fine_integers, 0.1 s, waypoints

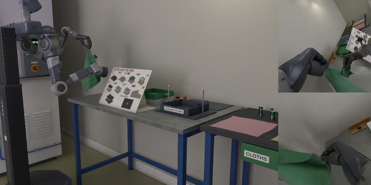R 544 -133 1085, 25 93 -26, 97 -26 0, 0, tips 14 46 125, 21 52 126, 3 50 127, -13 47 122, -28 49 109. L 508 -37 1277, 27 -32 -91, -59 69 -42, 0, tips 17 -46 120, 22 -52 126, 5 -42 123, -12 -47 122, -27 -49 109. Base. Camera -669 -1868 1270, 68 71 -17, 72 -69 -1
54372,-13250,108503,-16121,-12401,-12376,0,1356,4615,12456,2098,5237,12601,311,4973,12669,-1251,4708,12181,-2785,4903,10873,50844,-3697,127722,-10069,27517,-6064,0,1746,-4636,12043,2189,-5173,12609,472,-4236,12340,-1245,-4651,12200,-2701,-4880,10923,0,0,0

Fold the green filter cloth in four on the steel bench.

54320,-13422,108494,-16186,-12617,-12336,0,2220,9211,9572,1872,2742,11333,542,3435,11800,-1250,4725,12164,-2775,4943,10873,50819,-3573,127541,-10166,27531,-6095,0,2171,-7585,10007,1731,-2353,11067,498,-3412,11797,-1246,-4649,12201,-2700,-4877,10923,16,1,0
